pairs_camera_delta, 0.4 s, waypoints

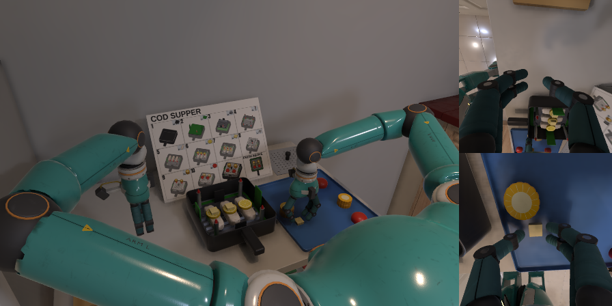R 217 195 995, 0 86 52, 92 -19 33, 33, tips 0 -26 146, 12 25 146, -12 25 147. L -211 169 778, 0 86 52, -40 -47 79, 24, tips 0 20 145, 12 -20 147, -12 -20 146. Base. Camera 712, 0 -86 -52

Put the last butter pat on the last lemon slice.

R: position x=+0 y=+8 z=+6 rotation rx=+0.1 ry=+0.0 rz=+0.1 grip=-1 thumb thumb_x=+0 thumb_y=+0 thumb_z=+0 index index_x=+0 index_y=+0 index_z=+0 middle middle_x=+0 middle_y=+0 middle_z=+0 | L: position x=+0 y=+0 z=+0 grip=+1 thumb thumb_x=+0 thumb_y=+0 thumb_z=+0 index index_x=+0 index_y=+0 index_z=+0 middle middle_x=+0 middle_y=+1 middle_z=+0 | base forward=+0 left=+0 turn_left=+0.0
